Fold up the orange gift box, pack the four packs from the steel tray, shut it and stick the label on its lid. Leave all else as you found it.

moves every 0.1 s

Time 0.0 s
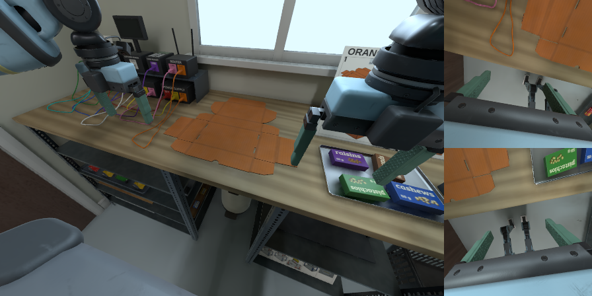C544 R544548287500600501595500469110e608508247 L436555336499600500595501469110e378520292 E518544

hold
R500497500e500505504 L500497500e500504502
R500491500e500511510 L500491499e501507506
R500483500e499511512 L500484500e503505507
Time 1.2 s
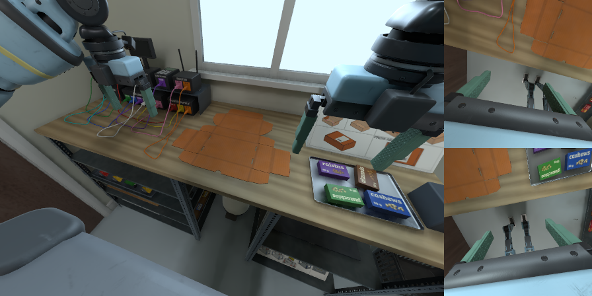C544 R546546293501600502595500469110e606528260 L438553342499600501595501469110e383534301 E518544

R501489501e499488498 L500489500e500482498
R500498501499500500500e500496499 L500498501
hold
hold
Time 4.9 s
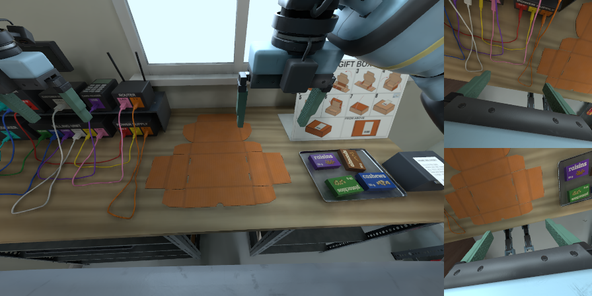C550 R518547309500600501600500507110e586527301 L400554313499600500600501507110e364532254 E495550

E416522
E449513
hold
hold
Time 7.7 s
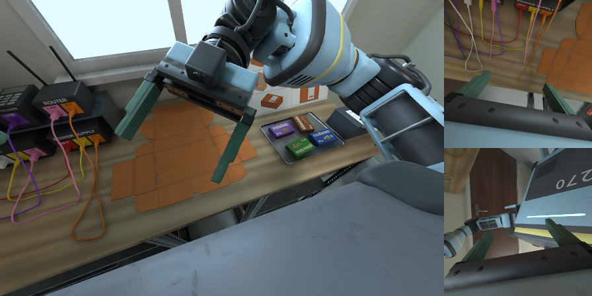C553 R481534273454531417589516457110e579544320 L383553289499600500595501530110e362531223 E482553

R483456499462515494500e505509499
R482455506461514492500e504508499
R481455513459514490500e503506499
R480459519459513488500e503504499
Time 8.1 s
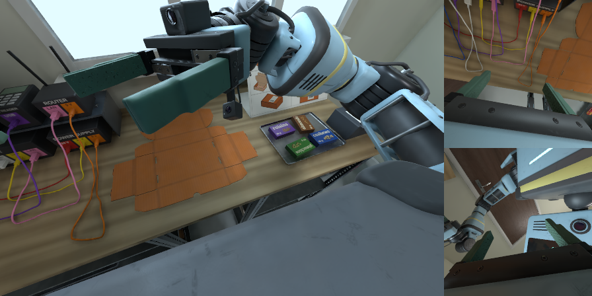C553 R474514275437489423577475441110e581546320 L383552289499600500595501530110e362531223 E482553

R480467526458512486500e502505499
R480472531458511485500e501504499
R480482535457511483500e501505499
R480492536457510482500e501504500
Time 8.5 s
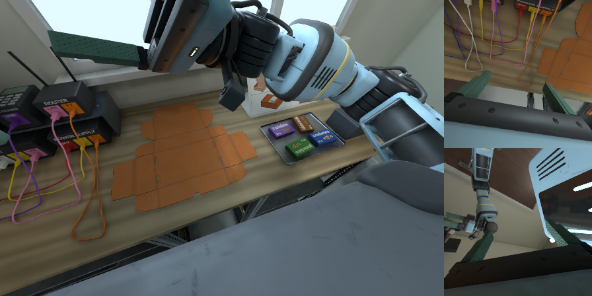C553 R465503287420465451556427461110e581548320 L383553289499600500595501530110e362531223 E482553

R480502536457509481500e500503500
R480513533458508479500
R481522528460507477500
R483532521461506476500
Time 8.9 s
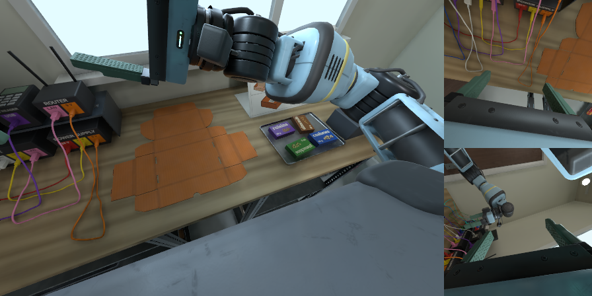C553 R458506300407468480531405504110e581548320 L383553289499600500595501530110e362531223 E482553

R485538512463506475500e494496501
R488545504467506473500e494494502
R491550497470505471500e492489502
R496553490472505470500
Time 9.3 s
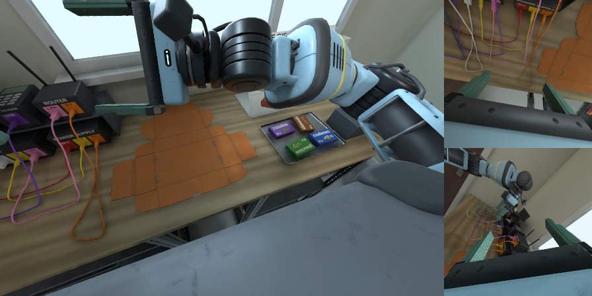C553 R451526304400506498494418558110e579546320 L383553289499600500595501530110e362531223 E482553

R502553484476505470500
R508555479479505469500
R514552477482505468500
R521549476485505468500
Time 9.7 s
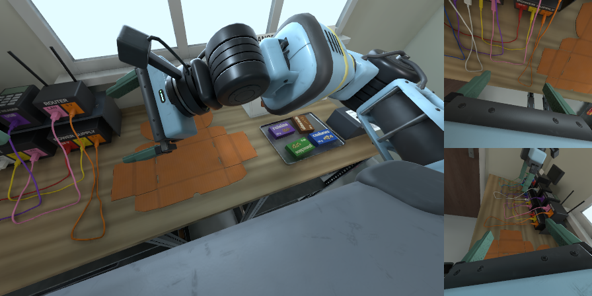C553 R454550296413549497470451582110e574540321 L383553289499600500595501530110e362531223 E482553

R526544478489505469500
R530541479491505470500e489480500
R533536481493505471500
R536530483495505472500
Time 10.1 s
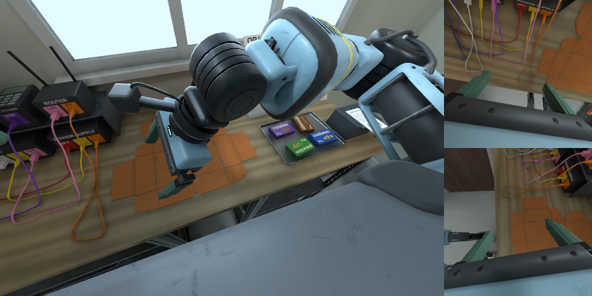C553 R467567287441581494462479590110e570532321 L383553289499600500595501530110e362531223 E482553

R537525486497505474500
R535520489499504476500
R533515491500504478500e490484498
R531511493500504481500e493485498
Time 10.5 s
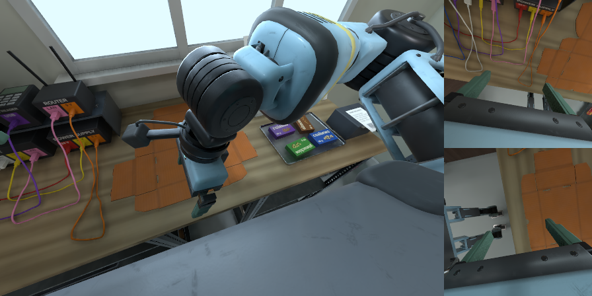C553 R482576282473596494464495593110e566526320 L383553289499600500595501530110e362531223 E482553

R528508494500503483500e494488498
R525505496501502485500
R520504497501502488500
R516503498501502491500
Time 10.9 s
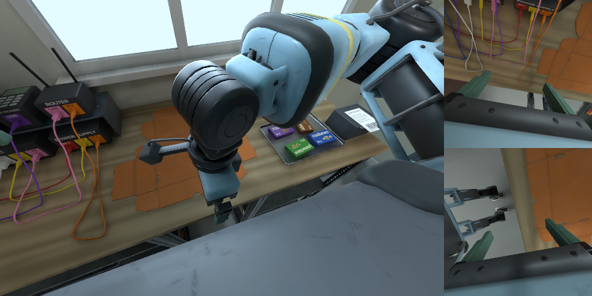C553 R493580280494600496468502595110e563523320 L383554289499600500595501530110e362531223 E482553

R511501499501501493500
R506500499501501496500
R502500500
R501500500
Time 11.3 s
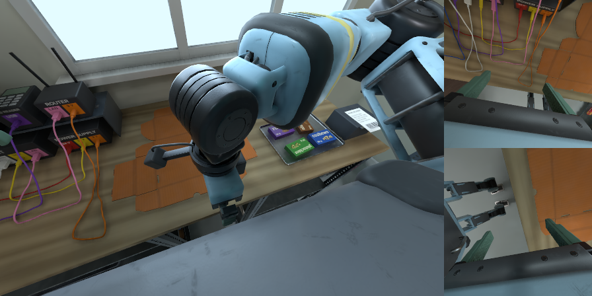C553 R496580280501600497470503595110e563522320 L383554289499600500595501530110e362531223 E482553

hold
hold
R492514497499499500460 L516510509503512499460e501501504
R486527496499499499460 L532519518506525497460e502503509
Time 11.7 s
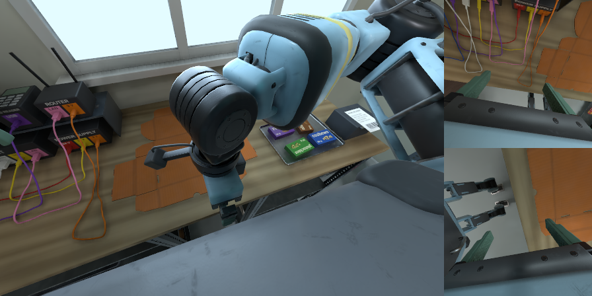C553 R495582279501600497469504595106e561523320 L386555291500600501597500524108e362531224 E482553

R490521497500500499460 L539523522506530496460e503506512
R497507499500500500468 L540522521507530496460
L541522520507529497460
L540522520507529497460
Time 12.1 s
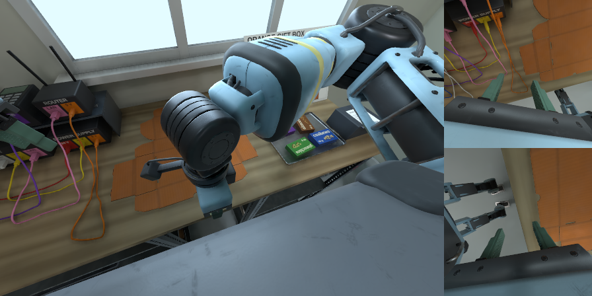C553 R493586278502600496469504595060e558525320 L401563298507599508599495485057e364534230 E482553

L539523521507529496460
L539523521507529496465
L540523520507529496500
L540522520507529496500
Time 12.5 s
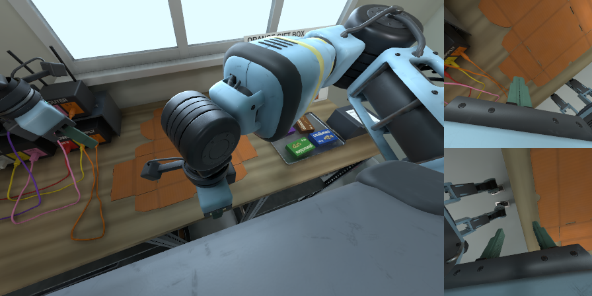C553 R493587278502600496469504595060e558525320 L420574308518597513579494439000e368540240 E482553

L539522519507529496500
L539523519507530496500
L539522519507529497500
L537521518507527497500
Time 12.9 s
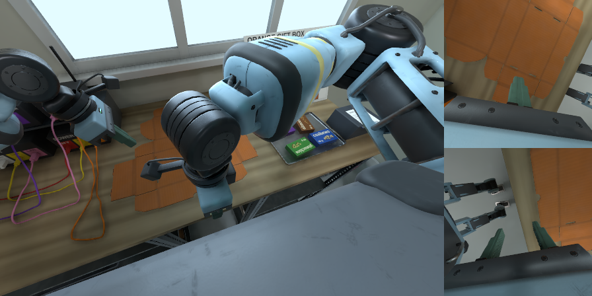C553 R493586278502600496469504595060e558525320 L435583315528595512549497413000e376548250 E482553

L522513511504517498500
L507504503
hold
hold
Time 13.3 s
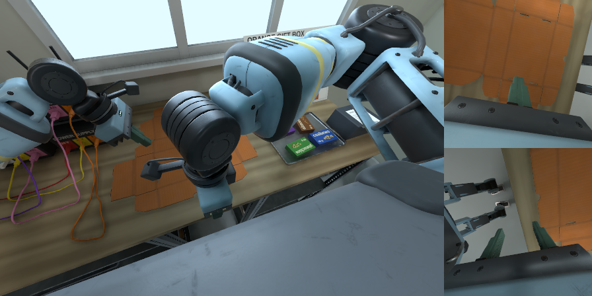C553 R493586278502600496469504595060e558525320 L443587319533594510530500405000e379550254 E482553

L500500500
hold
R498512502e498504500 L505509505501499498500
R496533506500499500500e497517503 L513525514501499496500
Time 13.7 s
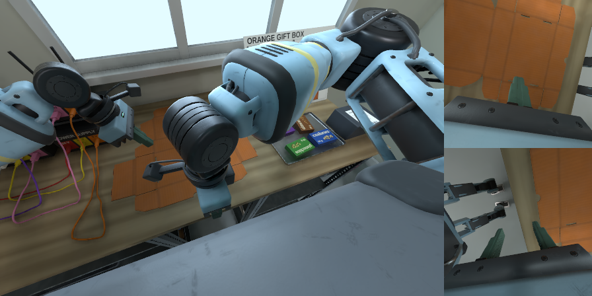C553 R492591279501600496469504595060e557527321 L444590321534593511531500405000e379551255 E482553

R496545508500498500500e495524503 L518536520501499495500
R498542506500498500500e496525503 L518536519502499495500
R498530503 L513528514
R499522500 L508527506501499498500e506512503
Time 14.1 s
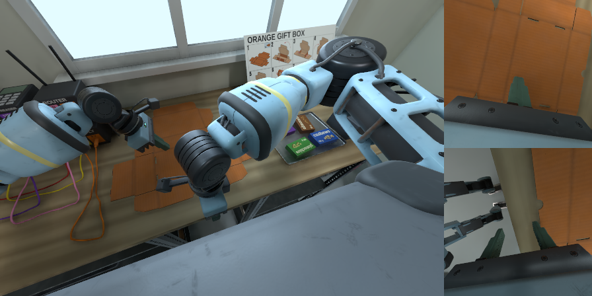C553 R491606281502600496467504594060e555536321 L451604327539591513532500405000e385559258 E482553

R500515501 L503519504
R500512500 L500515501
R500509500 L500512500
L500510500
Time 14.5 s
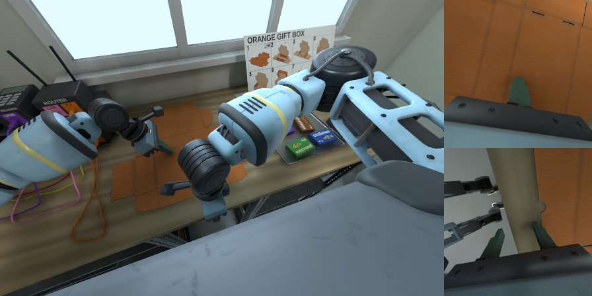C553 R492611281502600496467504594060e555539322 L452610328540591514533500405000e385562258 E482553

L500507500
R500500500
L500505500
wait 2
R500502501
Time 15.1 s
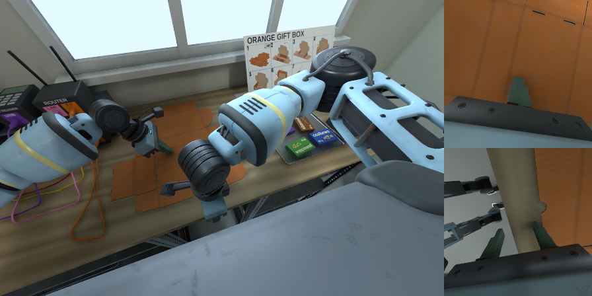C553 R491611281502600496467504594060e555540322 L452611328540590514533500405000e385563258 E482553

R500503501
hold
R499501500
hold
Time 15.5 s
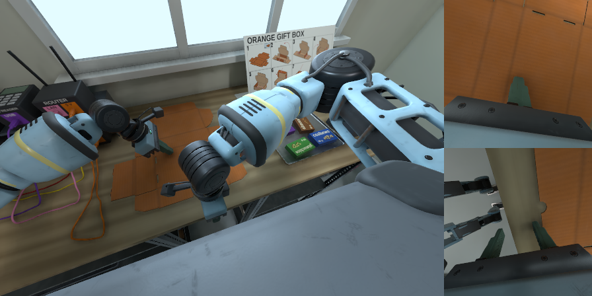C553 R491612281502600496467504594060e555540322 L452610328540590514533500405000e385563258 E482553

hold
R499500503 L500507500
R497500506 L500509500
R496500510
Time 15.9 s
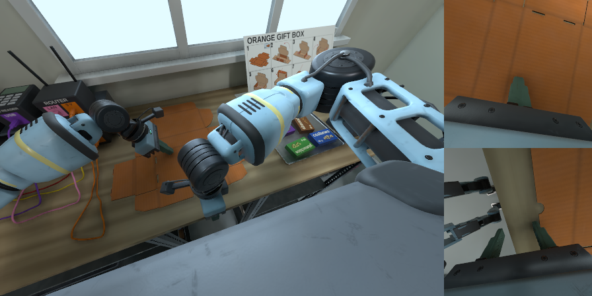C553 R491612282502600496467504594060e555540322 L452611328540590514533500405000e385563258 E482553

R496500512
R497498509
R497496507
R497493505
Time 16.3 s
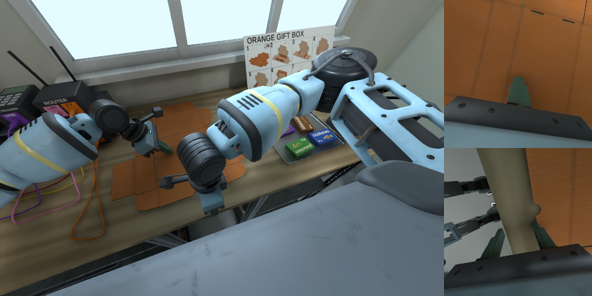C553 R490611285503600495467505594059e555540322 L451610329540590515533501406000e385563258 E482553

R497490505
R496487506
R496485508
R494483511
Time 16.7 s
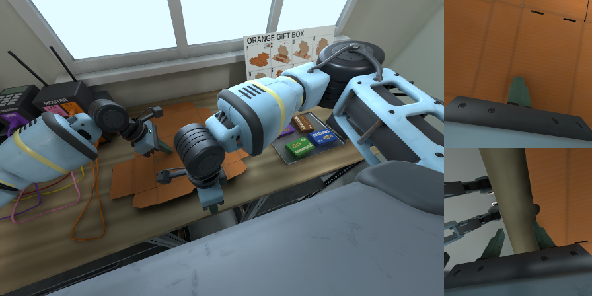C553 R490606286503600495467506594058e556537322 L451610329540590515533501406000e385563258 E482553

R493482514
R491482519e503487499
R489483523e503487499
R488487526500500502500e502493499
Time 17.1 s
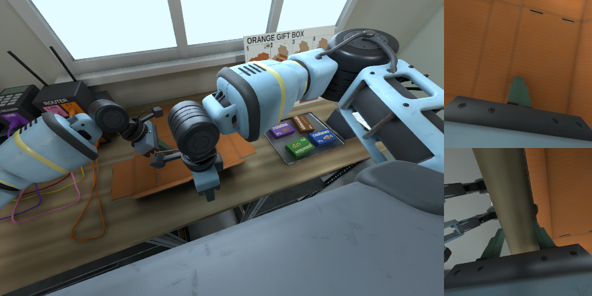C553 R488598292503600495467506594059e557533322 L451611329540590516533502406000e385563258 E482553

R488492527499500501500e502498500
R488500528499499501500e498503500
R489506527498499500500e499507501
R491512522e497510501
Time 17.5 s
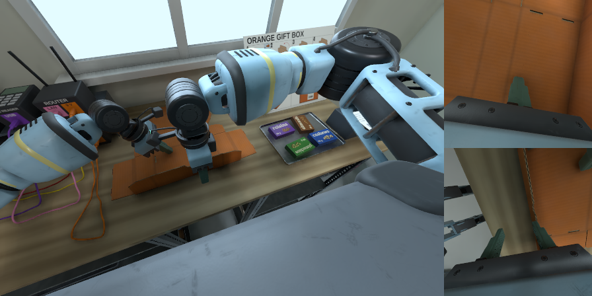C553 R484596303503600493467507594060e557532322 L451611329540590516533502406000e385563258 E482553

R493517517497500499500e496512501
R495516513497500499500e497511501
R497509509498500500500e498505500
R505495500498500500500
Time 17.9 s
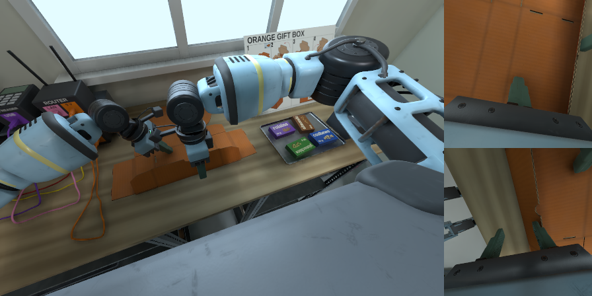C553 R482600307503600491467510594060e556535322 L451610329540590516533502406000e385563258 E482553

R515481493
R526479487
R534485482
R544492480499500501500
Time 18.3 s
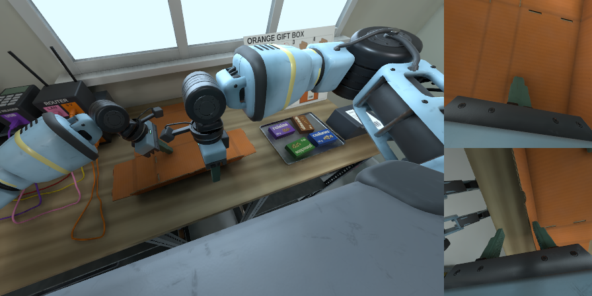C553 R494593301503599490467511594060e566532322 L451611329540590515533501406000e385563258 E482553

R551499482497500503500e554500493
R555511491494500506500e570512487
R551518500492501509500e573520479
R531514503494501506500
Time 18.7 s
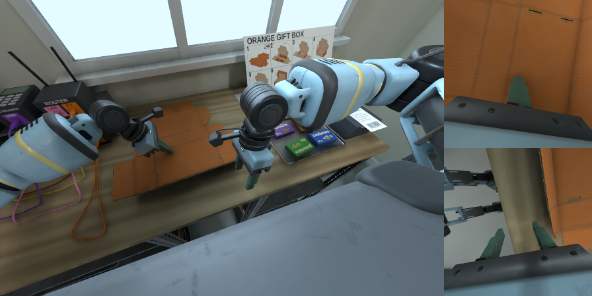C553 R514597297494598482466515593060e593537316 L451611329540590515533501406000e385563258 E482553

R510505502498500502500
hold
hold
hold
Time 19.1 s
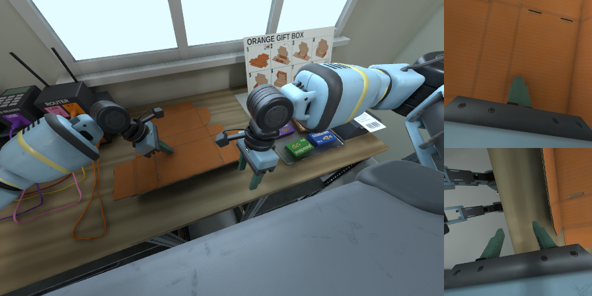C553 R516599298492598481466516593060e597539314 L451612329540590515533501406000e385563258 E482553

hold
hold
R500500502
hold
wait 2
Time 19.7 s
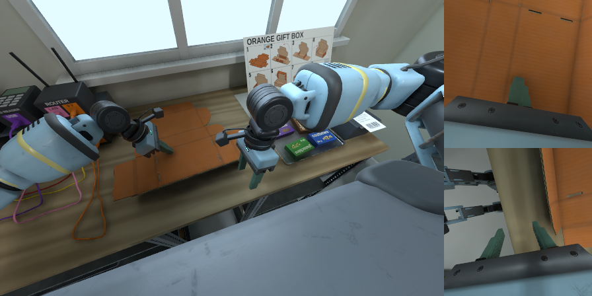C553 R516599298492598481466516593060e597538314 L451612329540590515533501406000e385563258 E482553

R499510514506499502500
R498518528511497504500
R494515531508498504500
R490506528
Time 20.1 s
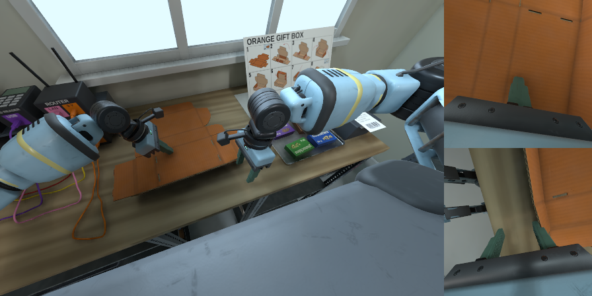C553 R515604307489599490463505593060e598541314 L451612329540590515533501406000e385563258 E482553

R487502524501500500500
R484501521
R478501514e479497509
R473501508e475497510
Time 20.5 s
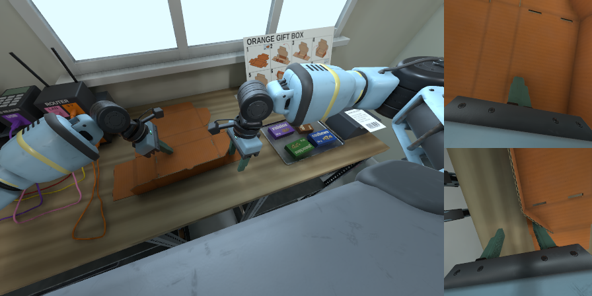C553 R510604315489599491463504593060e591541317 L451612329540590515533501406000e385564258 E482553

R471500500e471499510
R472500494e473500508
R474500489e475500506
R477500488e478499504
